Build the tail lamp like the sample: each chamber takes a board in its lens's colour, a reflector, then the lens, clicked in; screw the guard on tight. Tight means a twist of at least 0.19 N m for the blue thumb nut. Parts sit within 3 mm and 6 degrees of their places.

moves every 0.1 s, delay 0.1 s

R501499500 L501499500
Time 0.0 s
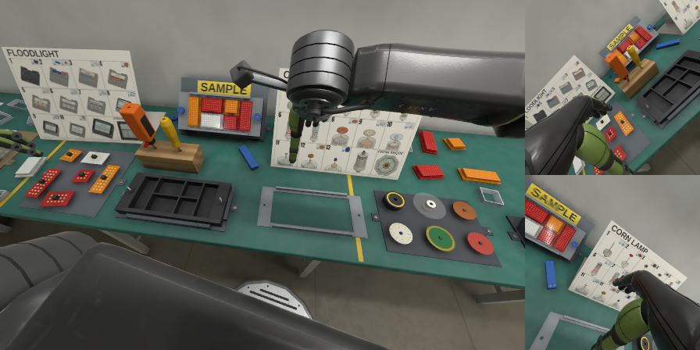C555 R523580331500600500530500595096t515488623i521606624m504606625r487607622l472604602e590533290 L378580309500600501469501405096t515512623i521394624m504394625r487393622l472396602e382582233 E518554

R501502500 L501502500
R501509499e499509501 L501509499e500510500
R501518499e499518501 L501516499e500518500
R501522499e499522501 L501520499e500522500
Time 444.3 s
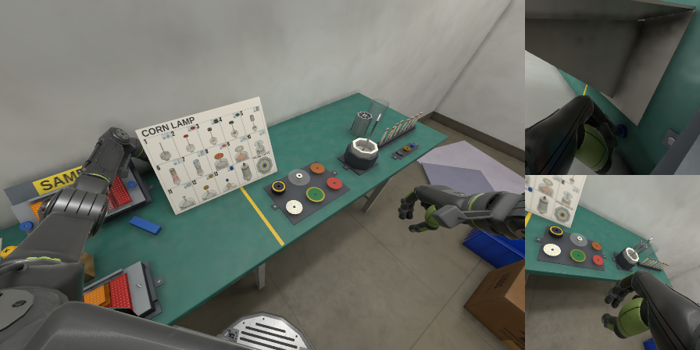C548 R586605307500600500498500600015t515532624i523562625m506563626r490540566l478539559e636559224 L402649393479592533404486477000t521456580i517451625m506456575r490460566l477461560e408591304 E512548

L506499501501496494500
L506499501501497494500
L506499501501497496500i499494501
L505499501501498497500i499495501
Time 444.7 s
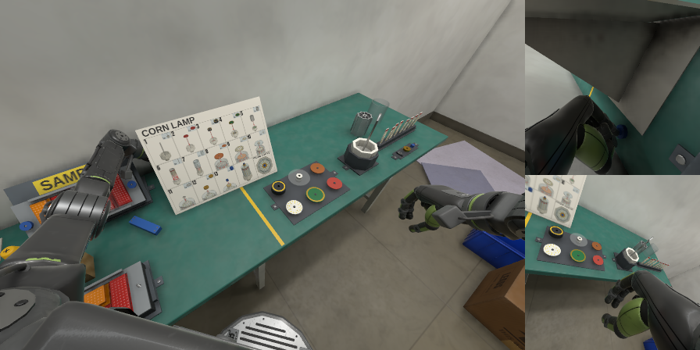C548 R586605307500600500498500600015t515532624i523562625m506563626r490540566l478539559e636559224 L405649393485593534404495472000t521456580i517450625m506456575r490460566l477461560e409592303 E512548

L503499500501499498500
L502498499i499495501
hold
L500499499i499496501
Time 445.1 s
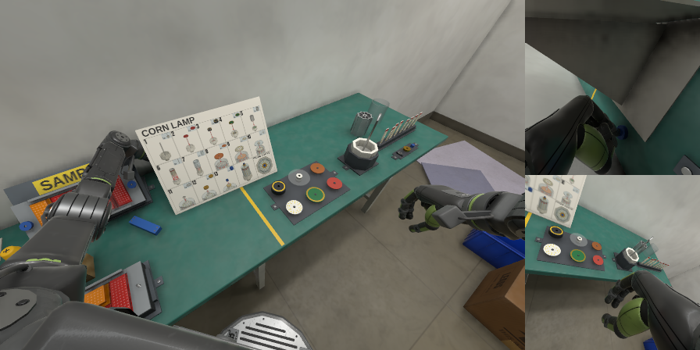C548 R586605307500600500498500600015t515532624i523562625m506563626r490540566l478539559e636559224 L407649394487593534405498470000t521456580i517450625m506456575r490460566l477461560e409593302 E512548

hold
Li499497500
L500497499i500498500
L500494499
L499491499i500499500
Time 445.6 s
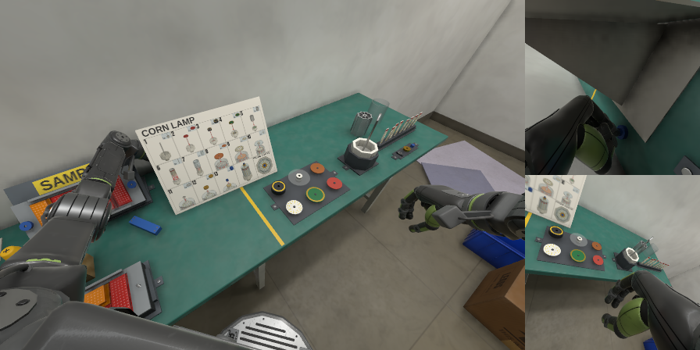C548 R586605307500600500498500600015t515532624i523562625m506563626r490540566l478539559e636559224 L407649394487593534405498470000t521456580i517451625m506456575r490460566l477461560e409593302 E512548

L498489498i500499500
L499491498500500499500
Li500498501
L500498499i500498501
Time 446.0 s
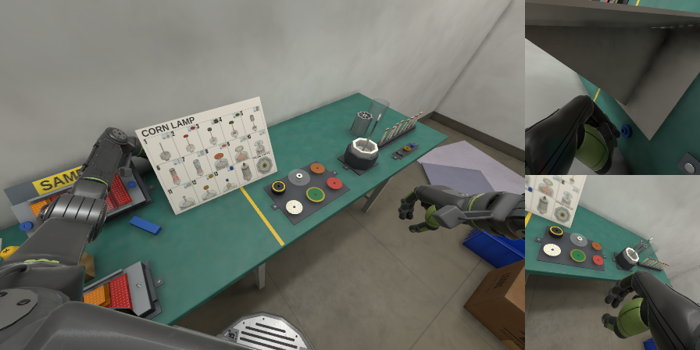C548 R586605307500600500498500600015t515532624i523562625m506563626r490540566l478539559e636559224 L407645394487593534405498470000t521456580i518454624m506456575r490460566l477461560e408593302 E512548

hold
hold
L498498498500500502500
L494496497499500504500
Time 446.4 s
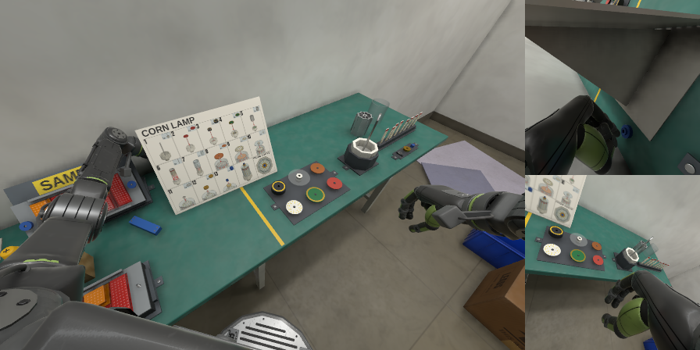C548 R586605307500600500498500600015t515532624i523562625m506563626r490540566l478539559e636559224 L407645394488593534405499470000t521456580i518452625m506456575r490460566l477461560e408593302 E512548

L491495496499500506500
L490493496499500507500
L491495496499500506500
L493495496499500504500
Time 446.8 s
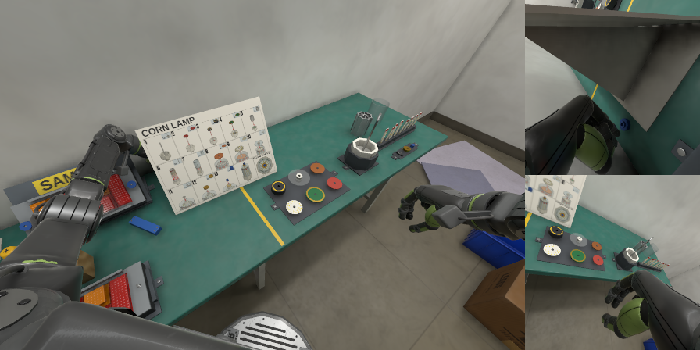C548 R586605307500600500498500600015t515532624i523562625m506563626r490540566l478539559e636559224 L403644392480592533405490470000t521456580i518452625m506456575r490460566l477461560e406592301 E512548

L495497497499500503500
hold
hold
hold
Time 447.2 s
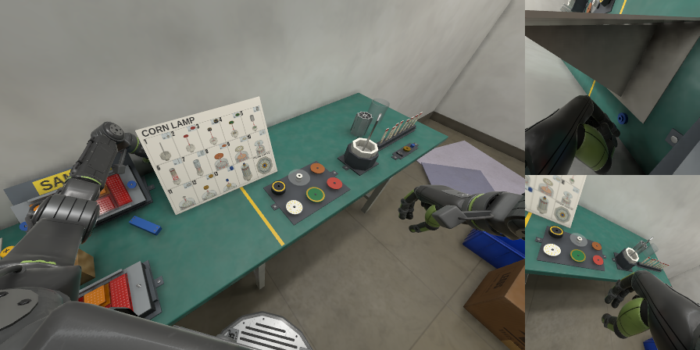C548 R586605307500600500498500600015t515532624i523562625m506563626r490540566l478539559e636559224 L400643392476592532406486470000t521456580i518452625m506456575r490460566l477461560e405591300 E512548

Lt500500503i499497501
Lt499503520i498481504
Lt496521539i497461503
Lt495545539i498452499l501500499
Lt496548522i500462495
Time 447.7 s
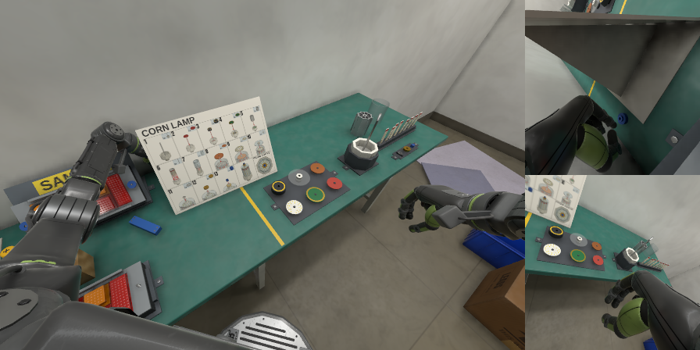C548 R586605307500600500498500600015t515532624i523562625m506563626r490540566l478539559e636559224 L400643392476592532406486470011t518466612i515424629m506456575r490460566l477461560e405591300 E512548

Lt498533504l501500500
Lt499517498
hold
hold
